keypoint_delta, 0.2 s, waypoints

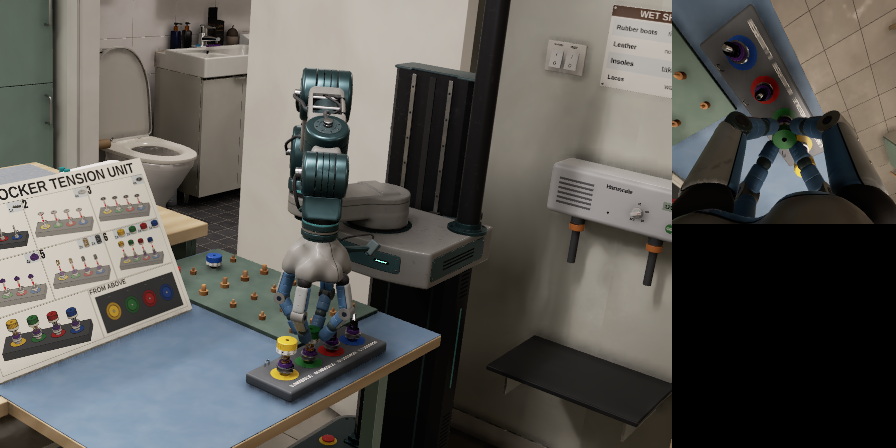R 15 638 1418, 0 100 0, -38 0 -93, 27, tips 0 -22 158, 23 0 157, 0 23 157, -23 0 157. Base. Camera 722, 3 31 95, 100 -9 0

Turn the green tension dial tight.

R499500500508500475494500521t500505497i492500497m500490496r510500496 B500500500
